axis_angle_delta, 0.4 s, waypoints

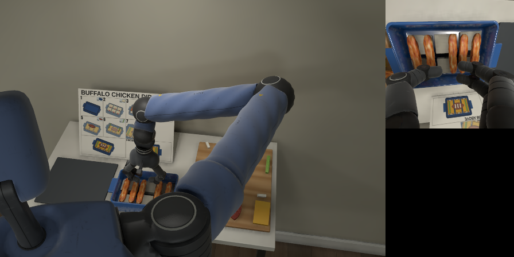R 672 -243 92, 5 8 -100, 49 87 10, 29, tips 0 -27 159, 15 25 161, -15 25 161. Camera -334 -163 1332, 69 -19 -70, -28 -96 -2

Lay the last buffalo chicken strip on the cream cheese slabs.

position: -1.8 -6.9 0.9; rotation: -0.12 0.12 -0.99 24.7; gripper: 3.3; thumb: 0.0 -0.2 0.0; index: 0.0 0.2 -0.1; middle: 0.0 0.2 0.0
